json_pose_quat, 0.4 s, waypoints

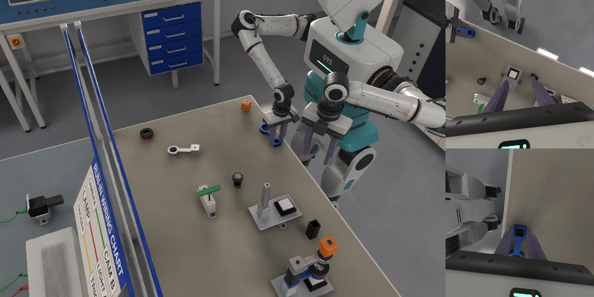R 321 -7 14, -1 0 -100, 100 -9 -1, 33. L 420 310 290, 0 0 -100, -43 90 0, 60. Base. Camera 1044 854 1135, -33 -60 -73, -88 47 1
{"right": {"position": [0.321, -0.007, 0.014], "rotation": [0.002, -0.738, -0.675, 0.002], "gripper": 0.033}, "left": {"position": [0.420, 0.310, 0.290], "rotation": [0.002, -0.220, 0.975, 0.001], "gripper": 0.060}, "base": [0.000, 0.000, 0.000]}

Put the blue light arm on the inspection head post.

{"right": {"position": [0.331, -0.012, 0.040], "rotation": [0.002, -0.789, -0.614, 0.002], "gripper": 0.000}}
